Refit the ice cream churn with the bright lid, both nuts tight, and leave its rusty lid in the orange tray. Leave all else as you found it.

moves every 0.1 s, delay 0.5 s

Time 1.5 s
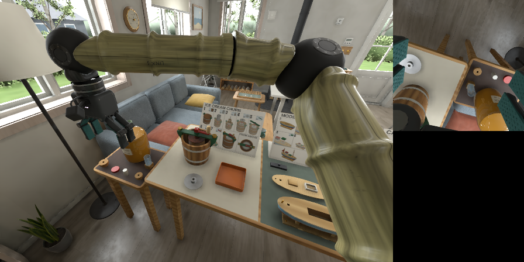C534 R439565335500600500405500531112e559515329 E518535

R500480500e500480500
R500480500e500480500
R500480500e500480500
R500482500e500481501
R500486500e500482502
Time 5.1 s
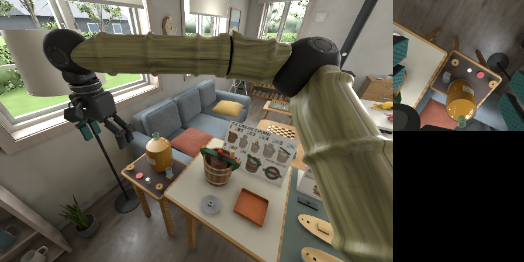C537 R433565332500600500404500526112e553515333 E515537

hold
hold
hold
hold
R505500506500500500460
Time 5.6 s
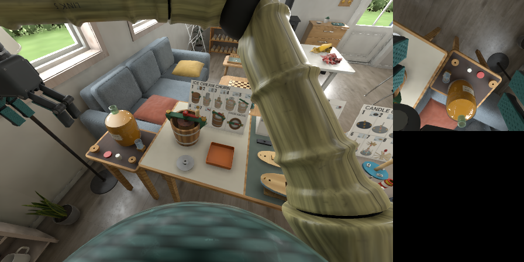C549 R410561315500600500400500502112e526510344 E501549

R511500514500502500460
R521500526500508500460
R530499537500514500460
R536499543500519500469
R538500546500522500500
R537499547500523500500
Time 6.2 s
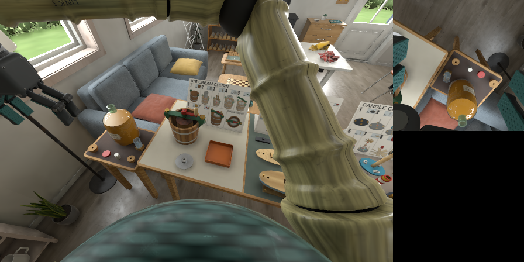C549 R411561317500600500400500502108e527511345 E501549

R537499547500524500500
R538499547500524499500
R538500547500524499500
R537501547501523500500
R537503547501523500500
